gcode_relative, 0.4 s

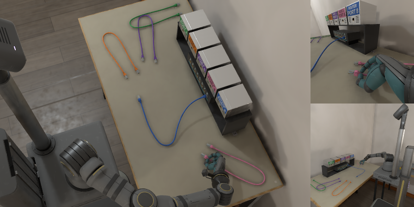R 535 -83 816, -31 65 -70, 90 43 0, 0, tips 14 32 91, 16 47 93, 5 37 53. Base. Camera 123 -491 2351, 17 42 -89, 94 -35 2

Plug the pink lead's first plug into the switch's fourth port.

G91 G1 X-2.2 Y7.9 Z6.0 A0.0 B0.0 C-9.0 S0.1
